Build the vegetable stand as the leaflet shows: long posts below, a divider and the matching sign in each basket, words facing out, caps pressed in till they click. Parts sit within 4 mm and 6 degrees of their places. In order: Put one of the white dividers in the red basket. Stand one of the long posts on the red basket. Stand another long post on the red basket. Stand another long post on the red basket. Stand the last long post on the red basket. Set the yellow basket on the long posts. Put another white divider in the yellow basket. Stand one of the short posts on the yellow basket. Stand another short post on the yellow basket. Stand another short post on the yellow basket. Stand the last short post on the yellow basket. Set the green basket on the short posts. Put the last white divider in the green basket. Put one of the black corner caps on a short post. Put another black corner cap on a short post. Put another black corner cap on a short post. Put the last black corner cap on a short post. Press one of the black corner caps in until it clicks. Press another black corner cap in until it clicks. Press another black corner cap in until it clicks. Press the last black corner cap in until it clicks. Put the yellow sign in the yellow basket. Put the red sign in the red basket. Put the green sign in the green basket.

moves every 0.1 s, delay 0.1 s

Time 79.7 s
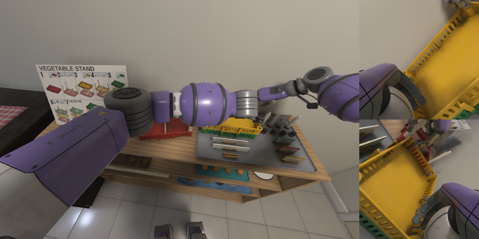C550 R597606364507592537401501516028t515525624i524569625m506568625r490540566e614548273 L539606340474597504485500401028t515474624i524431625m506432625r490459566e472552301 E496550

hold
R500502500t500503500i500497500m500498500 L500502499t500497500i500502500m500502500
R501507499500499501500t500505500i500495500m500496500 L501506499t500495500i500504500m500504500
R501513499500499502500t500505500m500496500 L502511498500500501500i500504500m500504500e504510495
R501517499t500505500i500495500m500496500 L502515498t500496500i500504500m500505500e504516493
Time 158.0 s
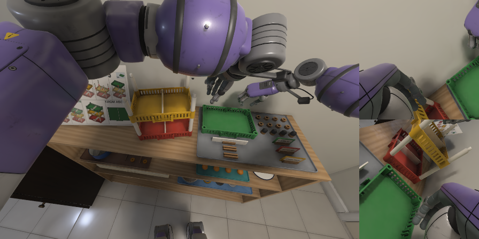C550 R582598359505595531402499521028t515525625i524568625m507569625r490540566e617544271 L532573338476597503492501400028t515475624i524432625m506432626r490460566e467521305 E496550

R520517505502498499500 L512543505e510546500
R520514506503498499500 L509540504501502500500e507542497
R518516505502498499500 L506541502500502500500e505539496
R515515505502499499500 L504539501500502500500e503537494
R514515505502499499500 L503536501e503534493
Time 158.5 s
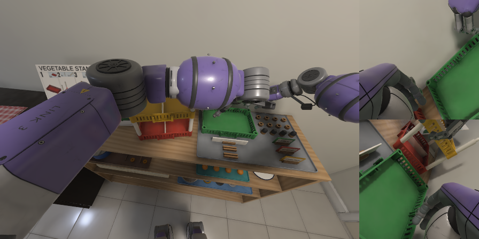C550 R593607362505593535402499517028t515525625i524568625m507569625r490540566e615547273 L538596340475597504486500401028t515475624i524432625m506432626r490460566e471543303 E496550

R513515504502498499500 L502535501501501500500e503532492
R508514502 L501533501e502529492
R505511501 L500531500e502524492
R502510501500500499500 L499527500e501520492
R502508501501500499500 L500520500500501500500e501518492
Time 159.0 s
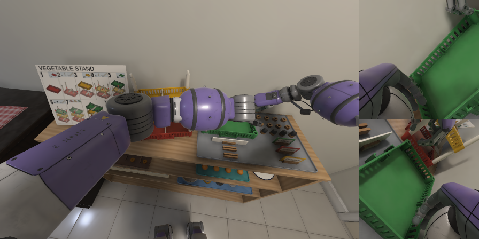C550 R597614364505593537401500515028t515525625i524568625m507569625r490540566e612550275 L539612340475597504485501401028t515475624i524432625m506432626r490460566e473557299 E496550

R501506500 L500512500e501512495
hold
hold
hold
R501506499t500506500i500496500m500495500 L500505499t500495500i500505500m500506500
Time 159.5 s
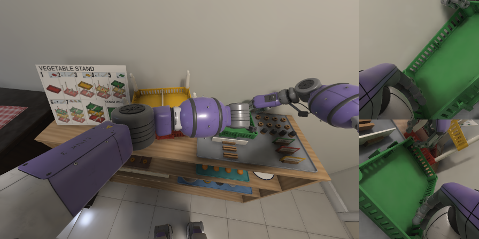C550 R597616364506592538401500515028t515525625i524568625m507569625r490540566e612551275 L539616341475597505485501401028t515475624i524432625m506432626r490460566e473560298 E496550

R501513499500500501500 L501511498500500501500
R500518499i500496500m500495500 L501516498t500495500i500505500m500506500e505512494
R500517499t500505500i500496500m500495500 L501516499t500496500i500505500m500506499e503516492
R500513499t500505500i500496500m500495500 L500512499t500496500i500505500m500506500e502512493
R500507500t500505500i500496500m500495500 L500507500t500496500i500505500m500505500e501505496
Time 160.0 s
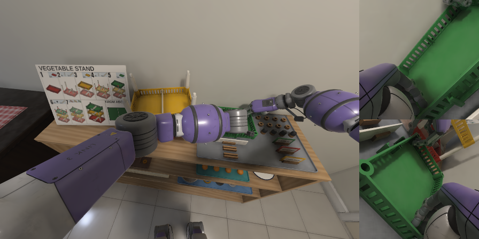C550 R598623363505593538401499515013t515534625i524562625m507561625r490540566e610555276 L539623340474596504485500401012t515468624i524440625m506442625r490460566e474566295 E496550

Rt500505500i500496500m500495500 Lt500496500i500505500m500505500
Rt500505500i500496500m500495500 Lt500496500i500505500m500506500
Rt500505500i500496500m500495500 Lt500496500i500506500
Rt500505500i500495500m500494500 Lt500495500i500506500
Rt500500499i500495500m500500499 Lt501488496i498505498m500506497r500500499
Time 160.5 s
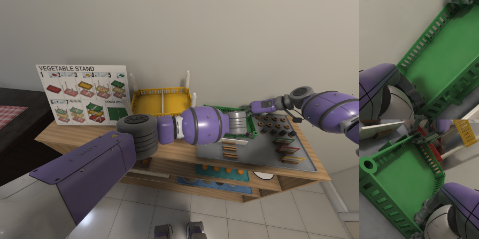C550 R597624363505592538401499515002t515539625i524556625m507555626r490540566e610555277 L539624340474596505484501401002t515464625i524447626m506447626r490460566e475566295 E496550

Lt502476489i497510494m499512492r500500497
Rt501516495i499495498m499492496r500500499 Lt504467482i496515491m498516489
Rt503529488i497490495m498486494r500500497 Lr500500497
Rt504537481i496485492m498482491 Lt504468484i495515493m498517490r500500497
R500497500r500500497 L500497499i493514494
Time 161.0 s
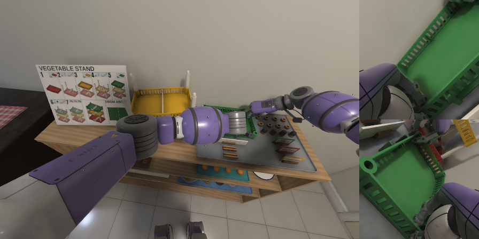C550 R598624363505593538401500515000t515541624i523554625m505554626r490540564e610555277 L539624340474596505485501401000t516461624i526448624m507448625r490460562e474566295 E496550

R500495501m499482490r500500497 L500494499r500500497
R500492500t505534482 L500492500
R500489500r500500497 L500489500i494515493r500499497
R500483500 L500484500
R500478500m496481489r500501497 L500478500
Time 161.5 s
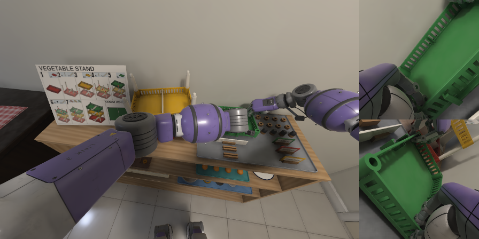C550 R598619363505593538401500515000t516541624i523554625m508554626r490540560e611553276 L539619340474596504485500401000t516461624i528449625m506448625r490459558e474564296 E496550

R499468500 L500469500r500499498
R499461500 L500462499
R500455500r500501498 L501455500e499473512
R500454500e507480496 L500453500i492515492r499499499e499460515
R500454500 L500453500e499455514
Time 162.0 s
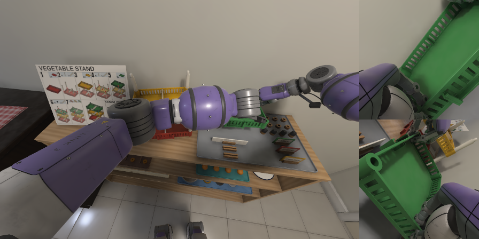C550 R598599363506593538401500515000t515541624i523554625m507554626r490542556e615544273 L539599340474597505485501401000t516461624i526449625m506448625r490458556e472553301 E496550

R500452500 L500452500e499453511
R500452500 L500452500e500452508
R500452500 L500452500e500452504
R500452500 L499452500e501454501
R500453500 L499453500e501455498
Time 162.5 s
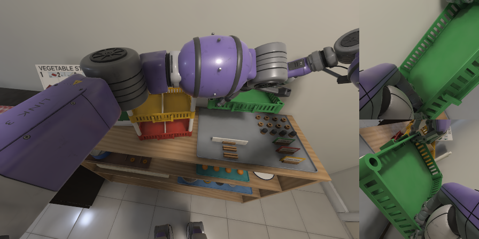C550 R598574363505592538401500515000t515541624i523554625m507554626r490542556e617536273 L539574340474596505484501401000t515461624i520448625m506448625r489457555e472528304 E496550

R499454500 L498453500e500455495
R496454501m497480488r500501500 L496454500500499500500e498457493
R486458501500499500500 L487458499500498500500e490459493
R475465502500498501500 L476464498500498501500e481468496
R465473502501497501500 L467472497501497501500i500515493m499518489e472476498
